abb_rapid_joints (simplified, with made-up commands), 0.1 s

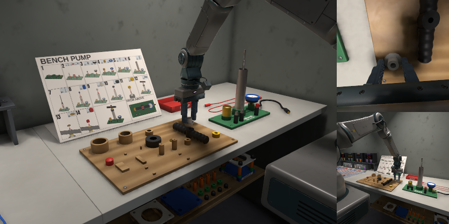R joints -7 54 -11 87 14 40 -14, 638 0 28, 0 0 -100, -6 100 0, 36. Torso joints 541. Base. Camera -61 591 386, 77 -54 -34, -58 -81 0
MoveAbsJ [-6.9,53.8,-10.6,87.4,13.7,40.0,-13.6], v10, fine, tool0;
g_MoveTo 35.6;
Set_torso [541.3];
Set_base [0.0,0.0,0.0];

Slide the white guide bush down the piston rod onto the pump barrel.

MoveAbsJ [-7.4,53.8,-10.9,87.6,13.5,39.7,-13.2], v20, fine, tool0;
g_MoveTo 9.6;
